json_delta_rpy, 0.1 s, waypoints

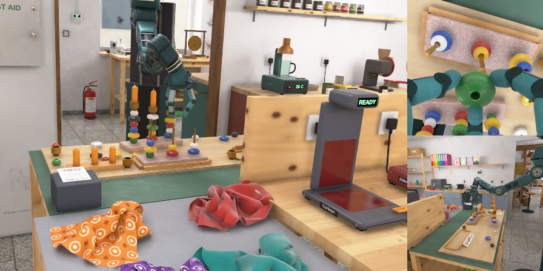R 583 235 196, 0 0 -100, 28 -96 0, 38, tips 0 -27 152, 24 14 152, -24 14 152. Base. Camera 2102 447 525, -96 -7 -26, -9 99 6

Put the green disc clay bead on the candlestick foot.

{"arm": {"position": {"x": 5.8, "y": -4.8, "z": -8.5}, "rotation": {"roll": -0.1, "pitch": -0.1, "yaw": 1.7}, "grip": 0.16, "thumb": {"thumb_x": 0.0, "thumb_y": 15.7, "thumb_z": -6.6}, "index": {"index_x": -20.7, "index_y": -12.0, "index_z": -10.3}, "middle": {"middle_x": 20.5, "middle_y": -11.7, "middle_z": -10.5}}}
